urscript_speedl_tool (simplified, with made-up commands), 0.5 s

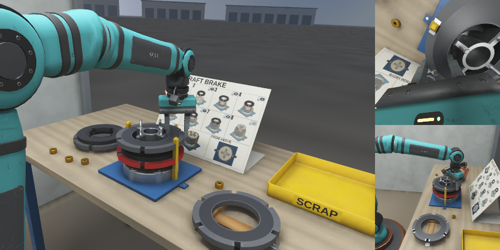R -20 346 845, 2 100 0, -99 2 -15, 48. Camera 482, 1 35 94, 100 -4 0

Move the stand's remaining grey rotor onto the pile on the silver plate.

speedl(in_tool([-0.001, 0.001, -0.099, 0.00, 0.00, 0.00]), a=5)
rq_move(168)
